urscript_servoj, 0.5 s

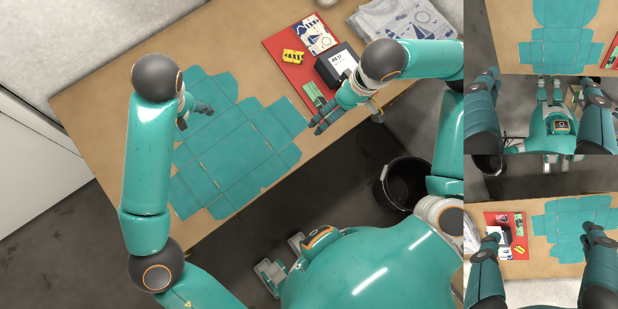R joints 107 71 -46 110 117 -116 -18, 387 -209 361, 0 0 -100, 0 100 0, 126, tips 0 -75 146, 12 74 147, -12 74 147. L joints 131 46 -72 56 -72 116 -46, 539 135 431, 0 0 -100, 0 -100 0, 126, tips 0 75 145, 12 -74 147, -12 -74 147. Torso joints 449. Base. Camera 288 178 1112, 20 -14 -97, -57 -82 0
servoj([1.8694, 1.2468, -0.7968, 1.9236, 2.0340, -2.0264, -0.3073]) # right
rq_move(0) # right
set_thumb([0.000, -0.075, 0.146]) # right
set_index([0.012, 0.074, 0.147]) # right
set_middle([-0.012, 0.074, 0.147]) # right
servoj([2.2784, 0.8076, -1.2632, 0.9848, -1.2547, 2.0163, -0.7967]) # left
rq_move(0) # left
set_thumb([0.000, 0.075, 0.145]) # left
set_index([0.012, -0.074, 0.147]) # left
set_middle([-0.012, -0.074, 0.147]) # left
set_torso([0.449])
set_base([0.000, 0.000, 0.0000])

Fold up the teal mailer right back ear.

servoj([1.8706, 1.2455, -0.7971, 1.9239, 2.0343, -2.0264, -0.3055]) # right
servoj([2.2780, 0.8094, -1.2631, 0.9865, -1.2544, 2.0165, -0.7967]) # left
set_base([0.005, -0.025, 0.0318])
